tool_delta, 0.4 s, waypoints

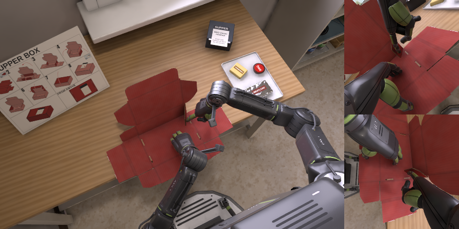R 167 1036 401, 48 87 -10, -85 49 19, 0, tips 29 83 80, 27 144 96, 6 40 64, -10 38 59, -13 28 93. L 63 1085 295, 1 100 -6, 32 -5 -95, 88, tips 15 5 124, 21 -98 125, 4 -98 125, -13 -99 121, -28 -99 105. Base. Camera 1885, 1 92 38, 100 -1 0

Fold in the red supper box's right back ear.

R511524495497504508501t500500500i498497504m500500500r500500500l501500500 L499501514494500501507t500501500i500500500m502485500r500500500l500500500 B500500500
